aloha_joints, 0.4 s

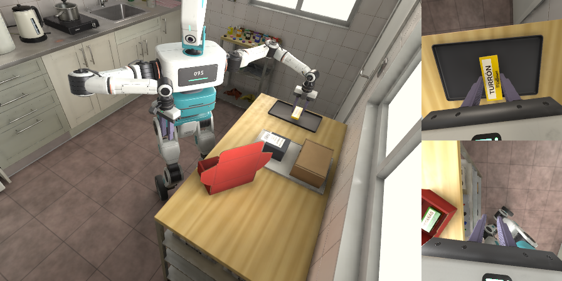R joints 117 58 -104 137 -73 87 -43, 299 -209 164, 0 0 -100, -87 -49 1, 32. L joints 83 108 -95 86 -87 78 -76, 233 677 46, 0 0 -100, 80 60 0, 47. Torso joints 334. Base. Camera 1111 -421 932, -64 35 -69, 41 91 8
[1.443, 1.893, -1.664, 1.493, -1.516, 1.361, -1.331, 0.37, 2.042, 1.019, -1.808, 2.394, -1.279, 1.514, -0.747, 0.25, 0.334, 0.000, 0.000, 0.000]

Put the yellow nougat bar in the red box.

[1.479, 1.956, -1.533, 1.810, -1.551, 1.518, -1.170, 0.35, 2.041, 1.019, -1.809, 2.394, -1.280, 1.513, -0.747, 0.25, 0.334, 0.000, 0.000, 0.000]
